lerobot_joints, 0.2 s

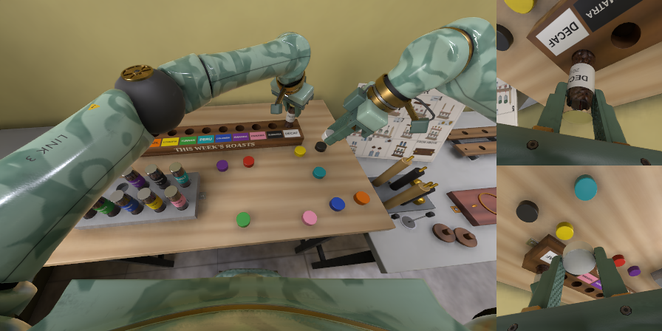R joints 82 61 -63 119 -119 99 141, 465 -217 144, 16 34 -93, -91 42 0, 36. L joints 98 -13 -91 46 104 -75 37, 618 -149 101, 31 -29 -91, 70 71 1, 29. Torso joints 279. Base. Head 0 56. Camera 161 0 452, 56 0 -83, 0 -100 0
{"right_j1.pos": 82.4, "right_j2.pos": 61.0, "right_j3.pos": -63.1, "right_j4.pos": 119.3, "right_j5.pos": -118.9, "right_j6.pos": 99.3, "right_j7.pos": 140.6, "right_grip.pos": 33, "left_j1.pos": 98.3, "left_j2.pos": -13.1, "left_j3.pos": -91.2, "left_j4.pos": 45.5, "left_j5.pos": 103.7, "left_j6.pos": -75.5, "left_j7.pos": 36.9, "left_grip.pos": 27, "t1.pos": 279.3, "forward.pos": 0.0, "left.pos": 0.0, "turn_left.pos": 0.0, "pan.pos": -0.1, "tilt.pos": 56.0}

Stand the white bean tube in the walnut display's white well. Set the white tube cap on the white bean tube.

{"right_j1.pos": 82.6, "right_j2.pos": 61.0, "right_j3.pos": -63.0, "right_j4.pos": 119.3, "right_j5.pos": -118.9, "right_j6.pos": 99.4, "right_j7.pos": 140.6, "right_grip.pos": 25, "left_j1.pos": 98.2, "left_j2.pos": -13.1, "left_j3.pos": -93.9, "left_j4.pos": 45.7, "left_j5.pos": 104.3, "left_j6.pos": -73.0, "left_j7.pos": 36.5, "left_grip.pos": 19, "t1.pos": 278.6, "forward.pos": 0.0, "left.pos": 0.0, "turn_left.pos": 0.0, "pan.pos": -0.2, "tilt.pos": 56.0}
